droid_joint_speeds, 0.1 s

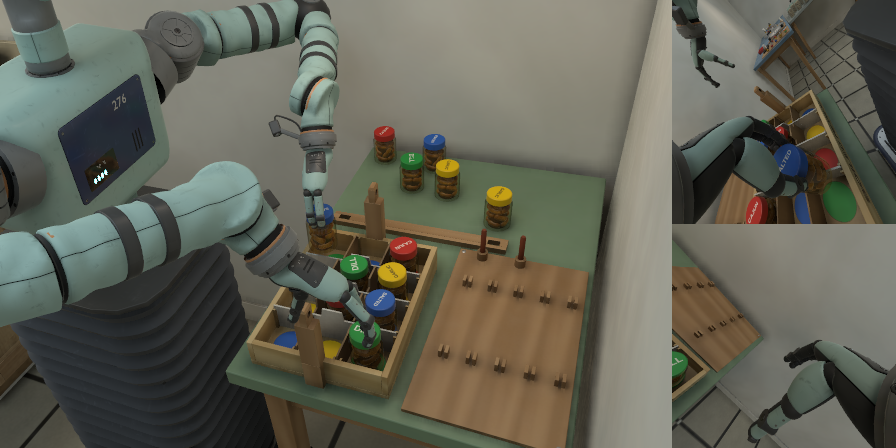R joints 95 67 -86 116 -140 79 -124, 508 -169 1069, -1 0 -100, 100 0 -1, 81, tips 13 -10 103, 18 89 104, 3 90 105. L joints 54 74 -60 134 90 -56 18, 348 144 974, 0 1 -100, -37 93 1, 41, tips 13 -11 105, 18 -64 105, 4 -66 106. Torso joints 298. Base. Camera 746 -618 1624, -34 71 -62, 93 36 -9

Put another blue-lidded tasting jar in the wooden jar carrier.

[0.00, 0.00, 0.00, 0.01, 0.00, 0.00, 0.00, 0.00, 0.000, 0.000, 0.000, 0.000, 0.000, 0.000, 0.000, 0.000, 0.000, 0.43, -0.70, -0.16, -0.32, 0.36, -0.31, -0.33, 0.68, 0.000, 0.000, 0.000, 0.000, 0.000, 0.000, 0.000, 0.000, 0.000, 0.000, 0.000, 0.000, 0.00]
